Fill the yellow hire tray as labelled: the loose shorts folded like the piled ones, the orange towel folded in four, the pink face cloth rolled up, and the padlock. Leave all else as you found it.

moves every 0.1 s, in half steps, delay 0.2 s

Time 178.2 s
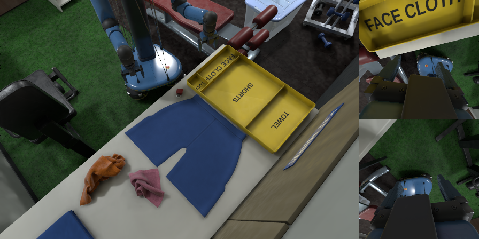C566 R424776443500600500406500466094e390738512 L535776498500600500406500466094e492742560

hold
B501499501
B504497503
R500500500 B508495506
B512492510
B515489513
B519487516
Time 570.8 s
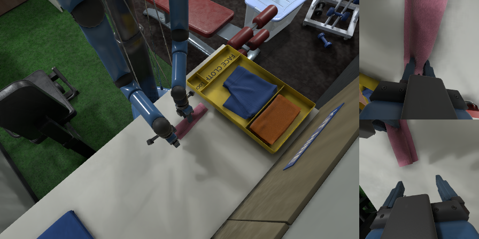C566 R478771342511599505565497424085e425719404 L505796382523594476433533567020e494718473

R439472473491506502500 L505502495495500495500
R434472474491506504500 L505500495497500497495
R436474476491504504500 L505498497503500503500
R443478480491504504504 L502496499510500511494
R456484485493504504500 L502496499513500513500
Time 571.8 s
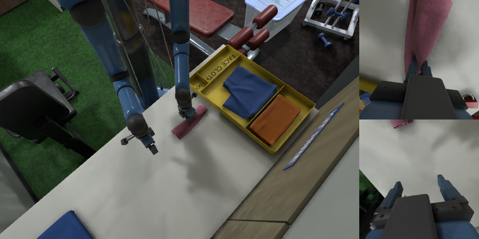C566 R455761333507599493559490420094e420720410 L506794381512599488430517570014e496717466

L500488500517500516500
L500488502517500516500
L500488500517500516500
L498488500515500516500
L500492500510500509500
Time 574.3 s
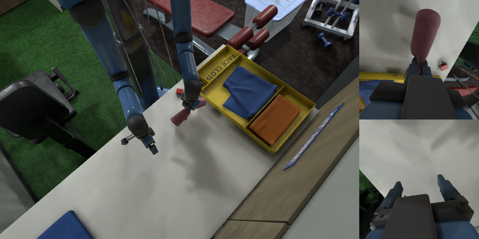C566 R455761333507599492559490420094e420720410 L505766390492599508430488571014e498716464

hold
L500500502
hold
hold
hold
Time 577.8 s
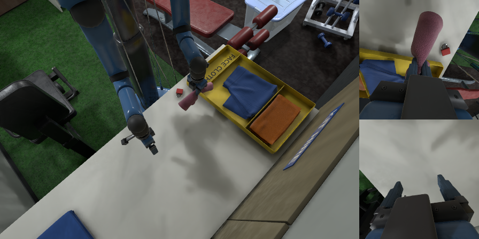C566 R455761333507599492559490420094e420720410 L519757412500600499427501569014e496720486

L544500566499498496500
L542500566499498496500
L542500566499498498500
L542500566500498498500
L543500568502498499500
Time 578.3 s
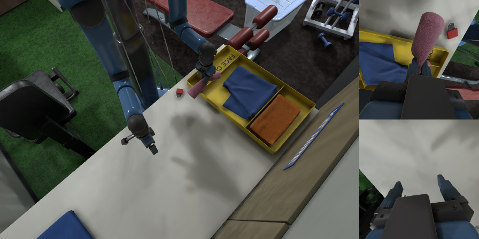C566 R455761333507599492559490420094e420720410 L531757430502600497426504567014e489720498

L542500572502496500500
L542502574
L542502572
L539502567
L536504564502498499500
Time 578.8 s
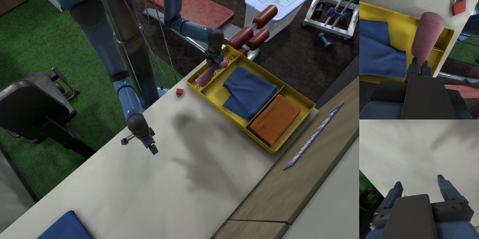C566 R455761333507599492559490420094e420720410 L541757448502600497425503566014e481718500

L533504557502496500500
L529504550
L525504541502498500500
L524504537
L521504534502498500500
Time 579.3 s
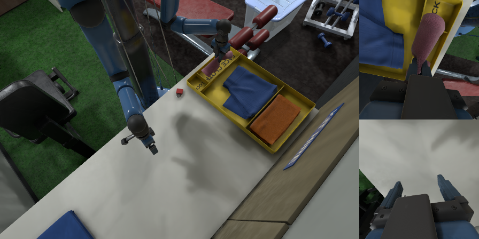C566 R455761333507599492559490420094e420720410 L551759465501600498424502565014e478718497

L517506531502498500500
L516508528502498500500
L514510526502498500500
L511510521
L508510516502498500500
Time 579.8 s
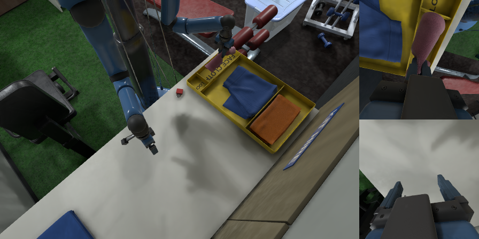C566 R455761333507599492559490420094e420720410 L555760473500600499423501564014e480719494

hold
L501500502
hold
hold
hold
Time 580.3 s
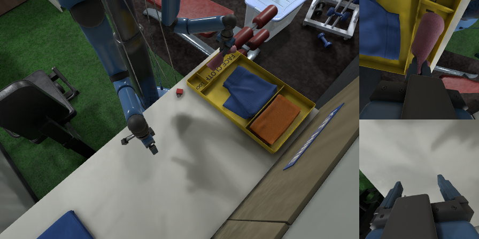C566 R455761333507599492559490420094e420720410 L557762475500600500423500563014e480719493

hold
hold
hold
hold
hold
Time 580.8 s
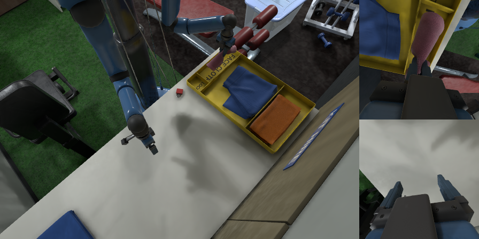C566 R455761333507599492559490420094e420720410 L557762475500600500423500563014e480719493

L500500500
hold
hold
hold
L500502500
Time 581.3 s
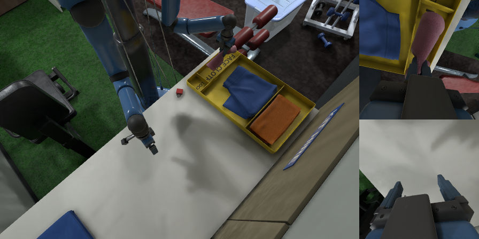C566 R455761333507599492559490420094e420720410 L557762475500600500423500563014e480719493

L500512500
L500524500
L500530500
L500530498
L500528500
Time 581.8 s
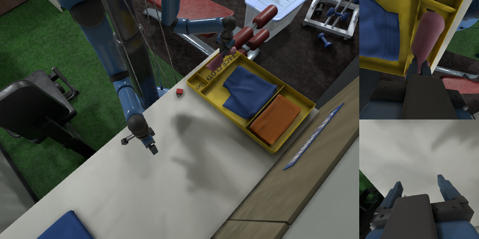C566 R455761333507599492559490420094e420720410 L557767475500600500423500563014e480719493

L500524500
L500522500
L500520500
L498518501501500502500
L497514503503500503500
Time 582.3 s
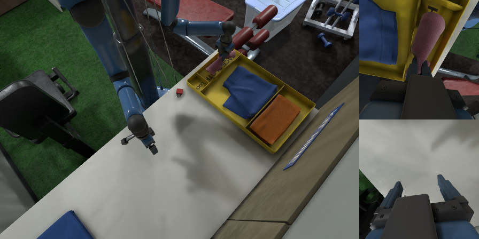C566 R455761333507599492559490420094e420720410 L557774475500600500423500563014e479719493

L495514505505500503500
L494514507505502505500
L492512508503502505500
L491510510503500503500
L489508510505500503500
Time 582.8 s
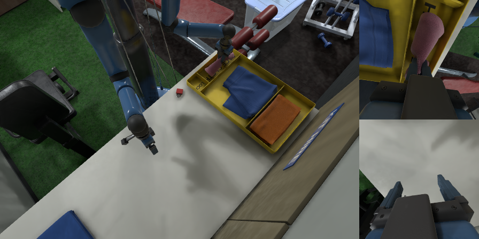C566 R455761333507599492559490420094e420720410 L555778477496600504424494564014e480719493

L489506510505500505500
L492504506
hold
hold
hold
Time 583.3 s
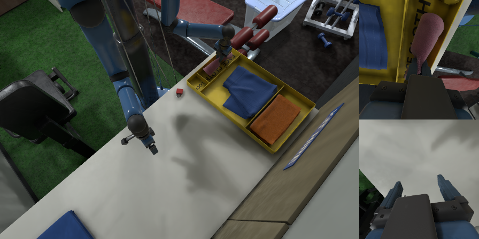C566 R455761333507599492559490420094e420720410 L553779478494600507424491564014e480719493

hold
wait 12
L497504503501502502500
L494510507503502505500
L492512508505500505500
L492512508505500503500
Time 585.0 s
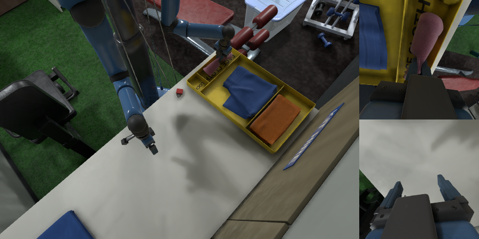C566 R455761333507599492559490420094e420720410 L553780479492599507425490565014e480719493

L494512507505502505500
L494512507505502505500
L495510505507502506500
L495510505507502506500
L495512505506502508500
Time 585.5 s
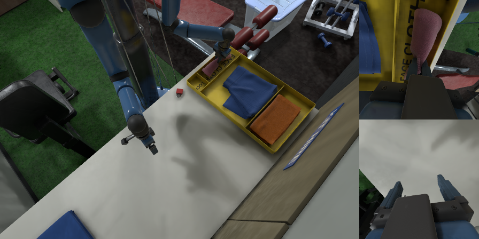C566 R455761333507599492559490420094e420720410 L551784481488598513426482565014e481719493

L495514505506502508500
L497512503505502505500
L497510503505502505500
L497510503506502508500
L498512501506502508500
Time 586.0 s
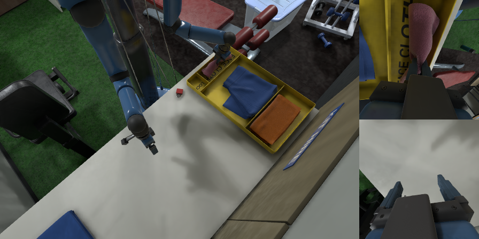C566 R455761333507599492559490420094e420720410 L550787482483597517428476565014e484719493

hold
hold
hold
hold
L497504503503502503500
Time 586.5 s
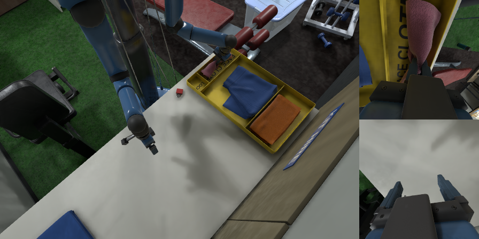C566 R455761333507599492559490420094e420720410 L550789482479596521430471565014e486720492

L497506503505502505500
L500506502506502508500
L500506502506502508500
L499508504506502508500
L499508504506500508500
